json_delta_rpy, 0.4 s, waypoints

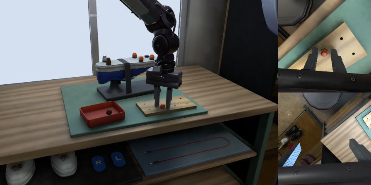R 307 5 380, 0 0 -100, 0 100 0, 110. L 263 367 38, 0 0 -100, 16 99 0, 29. Base. Camera -504 235 406, 89 25 -39, 28 -96 1

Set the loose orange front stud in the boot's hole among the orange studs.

{"right": {"position": {"x": 0.1, "y": 0.0, "z": -0.1}, "rotation": {"roll": 0.0, "pitch": -0.1, "yaw": 0.0}}, "left": {"position": {"x": 0.1, "y": -0.2, "z": 0.2}, "rotation": {"roll": 0.1, "pitch": 0.0, "yaw": 0.0}, "grip": 0.00}, "base": {"forward": -0.1, "left": 0.0, "turn_left": 0.0}}
